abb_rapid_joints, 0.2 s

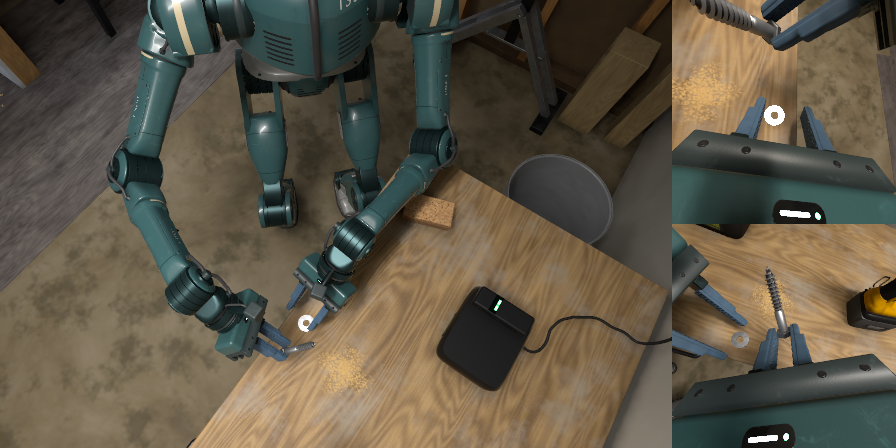R joints 45 31 -36 80 -111 63 -56, 621 -146 103, 45 58 -68, 89 -31 33, 18. L joints 43 2 -48 79 -143 64 -5, 556 -98 57, 40 -54 -74, -80 -60 0, 50. Torso joints 287. Camera 739 -71 954, -38 7 -92, 17 99 1
T_ROB_R: MoveAbsJ [45.2,30.7,-36.1,80.1,-111.2,62.5,-55.9], vmax, fine, tool0;
T_ROB_R: g_MoveTo 18.1;
T_ROB_L: MoveAbsJ [42.6,2.3,-47.8,78.7,-143.5,64.1,-4.9], vmax, fine, tool0;
T_ROB_L: g_MoveTo 49.8;
Set_torso [287.3];

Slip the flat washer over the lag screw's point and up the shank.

T_ROB_R: g_MoveTo 0.0;
T_ROB_L: MoveAbsJ [42.6,2.1,-47.8,78.4,-143.5,63.9,-5.0], vmax, fine, tool0;
